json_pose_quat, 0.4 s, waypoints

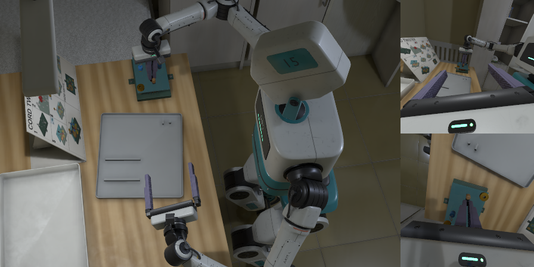R 466 -386 79, 1 0 -100, 98 21 1, 6. L 435 109 260, 2 -99 -10, -94 -5 33, 128. Base. Camera 491 847 1814, -9 -49 -87, -99 10 5
{"right": {"position": [0.466, -0.386, 0.079], "rotation": [0.005, 0.628, 0.778, 0.004], "gripper": 0.006}, "left": {"position": [0.435, 0.109, 0.260], "rotation": [0.543, 0.610, -0.422, 0.394], "gripper": 0.128}, "base": [0.000, 0.000, 0.000]}

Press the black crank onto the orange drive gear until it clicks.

{"right": {"position": [0.465, -0.387, 0.063], "rotation": [-0.005, 0.627, 0.779, 0.005], "gripper": 0.008}, "left": {"position": [0.437, 0.108, 0.259], "rotation": [0.542, 0.612, -0.421, 0.393]}}
